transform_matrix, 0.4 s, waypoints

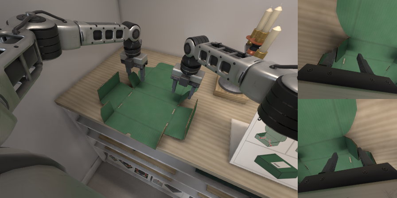R 544 70 61, 0 4 -100, -7 -100 -4, 62. L 561 299 61, 0 -4 -100, -8 -100 4, 62. Base. Head 24 48. Camera 112 32 476, 61 27 -74, 41 -91 0
right matrix: 0.997 -0.073 0.004 0.544 -0.073 -0.997 0.040 0.070 0.001 -0.040 -0.999 0.061; gripper: 0.062
left matrix: 0.997 -0.076 -0.001 0.561 -0.076 -0.996 -0.040 0.299 0.002 0.040 -0.999 0.061; gripper: 0.062
base: 0.000 0.000 0.000
head: 0.419 0.837

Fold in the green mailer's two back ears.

right matrix: 0.997 -0.074 0.002 0.544 -0.074 -0.997 0.004 0.070 0.002 -0.004 -1.000 0.067
left matrix: 0.997 -0.078 0.001 0.561 -0.078 -0.997 -0.004 0.299 0.001 0.004 -1.000 0.068
head: 0.416 0.836
